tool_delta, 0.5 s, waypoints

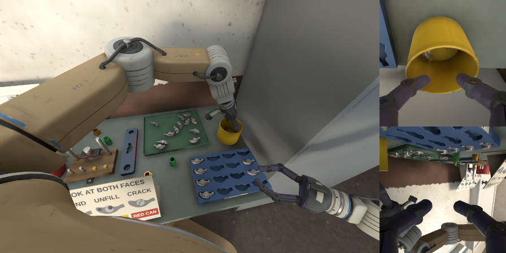R 215 400 170, -86 17 49, -49 0 -87, 27, tips 0 -22 146, 0 22 147. L 179 428 416, 37 91 21, -36 -7 93, 33, tips 0 25 146, 0 -24 147. Base. Head 25 47. Camera 1347, 0 73 68, 100 0 0

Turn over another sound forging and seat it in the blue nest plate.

R500500500500500500499t500500500i500499500 L512511470501505505491t500496499i500507498 B500500500 E499500
